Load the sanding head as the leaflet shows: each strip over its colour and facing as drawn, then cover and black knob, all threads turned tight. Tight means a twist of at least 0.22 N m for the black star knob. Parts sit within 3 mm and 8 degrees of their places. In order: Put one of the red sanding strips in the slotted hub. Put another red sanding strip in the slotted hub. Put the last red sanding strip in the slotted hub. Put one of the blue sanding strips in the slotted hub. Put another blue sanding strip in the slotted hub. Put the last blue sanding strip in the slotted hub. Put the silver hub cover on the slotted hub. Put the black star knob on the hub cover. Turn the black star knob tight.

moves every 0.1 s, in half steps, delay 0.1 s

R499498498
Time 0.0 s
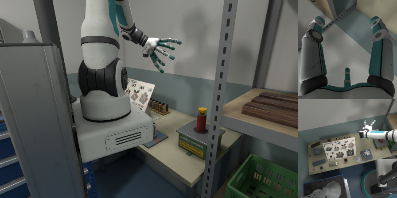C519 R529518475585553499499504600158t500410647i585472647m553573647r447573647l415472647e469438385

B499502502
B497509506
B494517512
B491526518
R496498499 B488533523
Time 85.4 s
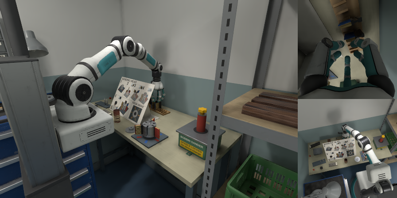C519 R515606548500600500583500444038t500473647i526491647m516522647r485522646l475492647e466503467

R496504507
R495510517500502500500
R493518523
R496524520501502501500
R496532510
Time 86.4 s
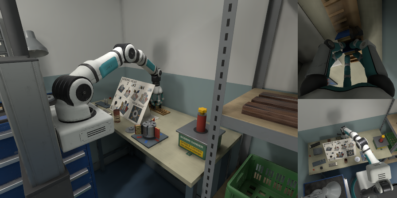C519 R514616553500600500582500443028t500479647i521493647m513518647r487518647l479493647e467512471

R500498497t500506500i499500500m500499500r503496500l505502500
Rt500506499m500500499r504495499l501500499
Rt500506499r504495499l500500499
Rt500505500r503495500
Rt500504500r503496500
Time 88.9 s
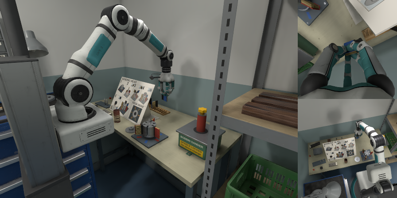C519 R527582501501600501561499579009t500490645i512493644m507514644r494511645l486496644e463471436

R479498382497410500500t499518487i487516489
R476498385499412501500t499519487r508471478
R473500388499416501500t498519487i487517489m496478487
R474504394499420499500t498519487r507471478
R476518409499430499500t498519487m496477487
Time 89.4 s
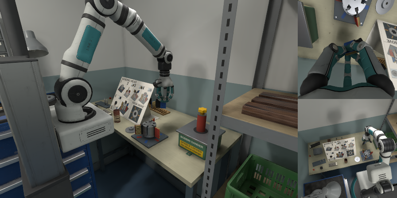C519 R521582471500600501486499599009t500490645i512493644m507514644r494510645l486496644e454461420

R478536428499444501500t498519487m497477487r507470478
R484548449499460501500t498519487i488518489
R491550465499474499500t498519486r507470477
R493536481499486499500t498517488i491518491m500479489r504472480l519506487
R495518490500494500500t498514491i495515495m503483493r503477486l515505491
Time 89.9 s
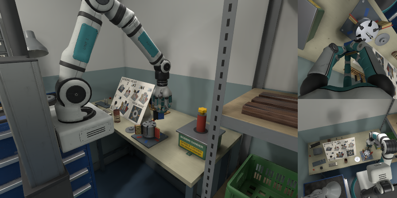C519 R517593459500600500454500589010t500490645i512493644m507514644r494510645l486495644e455461418

R498506496t498514491
Rt498514491m503483493r503477485
R500498497t498515491i494515494m503482493
Rt498515491
Rt498515490
Rt497515490m503482492
Rt497515490
R500502497497502503500t497515490
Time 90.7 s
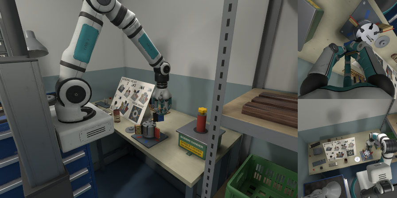C519 R517594458500600500454500589010t500490645i513493644m508514645r494511645l486495644e455461418

R501506499496504507500t497515490
R501508499t497515490
R501508499t497515490
R498508496t497515490
R498508496t497515490
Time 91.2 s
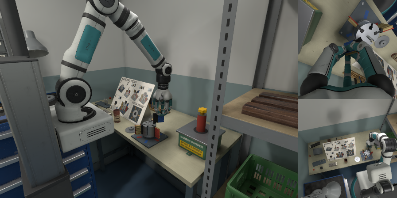C519 R517596459497600498455500589010t500490645i513493644m508514645r494511645l486495644e458463420

R500508497t497515490
R500506500t497515490
Rt497515490
R500500497t497515490
Rt497515490
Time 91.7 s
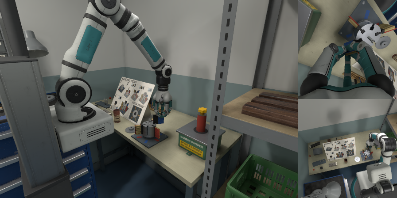C519 R517598458497600498455500589010t500490645i513493644m507515645r494511645l486495645e459463421

Rt497515490
R499500499t497515490
R499508499t497515490
R500520497t497515490
R500534497t497515490
R500542497t497515490
